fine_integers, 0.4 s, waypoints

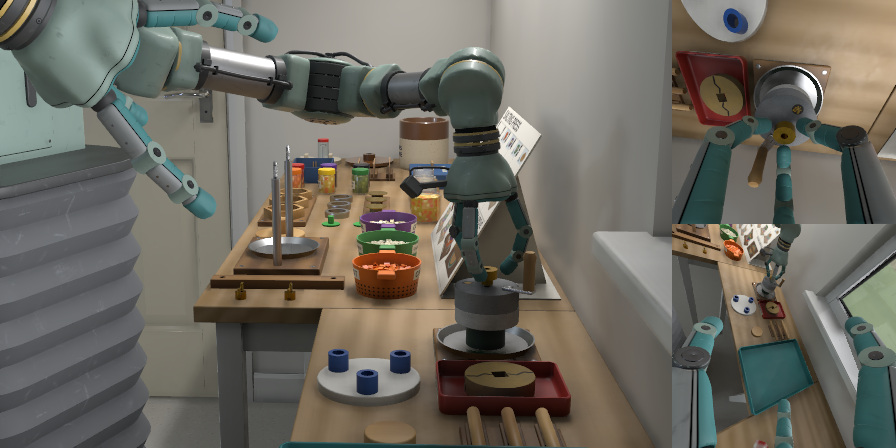R 455 -126 1199, 27 81 -51, 96 -27 8, 142, tips 0 -82 147, 71 41 147, -71 41 147. L 510 429 945, 12 -1 -99, -85 52 -11, 33, tips 0 25 146, 21 -13 147, -21 -13 146. Base. Camera 881 -715 1277, -45 87 -22, 89 46 -1
45477,-12626,119923,-18361,-14573,-11107,14210,0,-8183,14668,7069,4080,14675,-7070,4080,14674,50990,42862,94546,-14872,26569,-1067,3339,0,2473,14630,2129,-1252,14666,-2121,-1257,14603,0,0,0

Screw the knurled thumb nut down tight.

45476,-12590,119929,-18359,-14584,-11121,14210,0,-8180,14669,7068,4079,14675,-7068,4079,14675,51025,42833,94571,-23563,20127,-948,2701,0,2123,14630,1729,-1002,14666,-1871,-1057,14603,5,0,-2
